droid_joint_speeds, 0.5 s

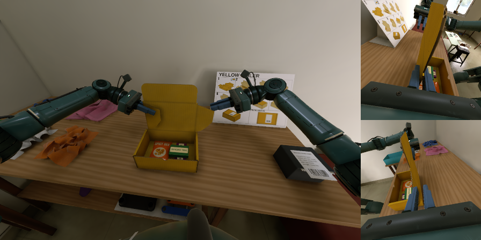R joints 67 34 -49 76 119 -73 -59, 557 -77 208, 1 92 -40, 100 -1 1, 14. L joints 77 54 -73 79 143 -70 -74, 528 173 187, 0 -91 -41, -100 -1 0, 9. Torso joints 294. Base. Camera 116 10 457, 80 9 -59, 11 -99 0

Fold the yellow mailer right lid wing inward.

[-0.21, 0.12, 0.01, 0.37, -0.07, 0.19, 0.11, 0.58, 0.00, 0.00, 0.00, 0.00, 0.00, 0.00, 0.00, 1.00, 0.000, 0.000, 0.000, 0.000]
